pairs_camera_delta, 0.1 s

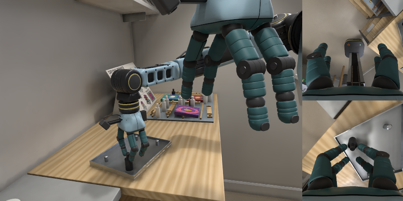R -54 158 630, 6 96 26, -56 -18 81, 23, tips 18 -20 131, 19 20 131, -19 16 130, -19 -16 130. L 93 -3 255, 6 96 26, -35 -22 91, 112, tips 19 66 131, 19 -66 131, -19 -66 131, -19 66 131. Base. Camera 372, -6 -96 -26

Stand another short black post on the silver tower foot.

R: position x=+0 y=-6 z=-1 grip=+2 thumb thumb_x=+0 thumb_y=-1 thumb_z=+0 index index_x=+0 index_y=+1 index_z=+0 middle middle_x=+0 middle_y=+3 middle_z=+1 ring ring_x=+0 ring_y=-3 ring_z=+1 | L: position x=+0 y=+0 z=+0 rotation rx=+0.0 ry=+0.0 rz=+0.1 | base forward=+0 left=+0 turn_left=+0.0
